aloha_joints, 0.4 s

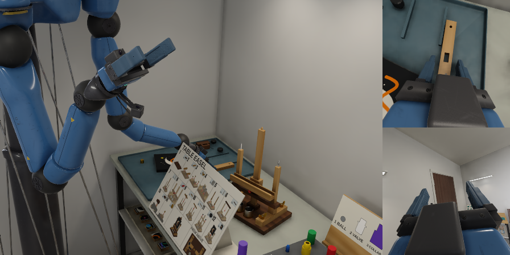R joints 8 10 144 -1 -28 0, 527 -278 765, 80 -11 59, -14 -99 0, 94. L joints 53 1 65 5 -22 -6, 373 592 31, 45 54 -71, 77 -64 0, 52. Torso joints 830. Base. Camera 892 -984 943, -34 85 -40, 92 38 3
[0.924, 0.022, 1.130, 0.081, -0.376, -0.109, 0.56, 0.137, 0.178, 2.516, -0.009, -0.493, 0.003, 1.00, 0.830, 0.000, 0.000, 0.000]

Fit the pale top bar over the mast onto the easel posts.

[0.923, 0.034, 1.093, 0.083, -0.349, -0.111, 0.56, 0.138, 0.178, 2.516, -0.009, -0.493, 0.003, 1.00, 0.831, 0.000, 0.000, 0.000]
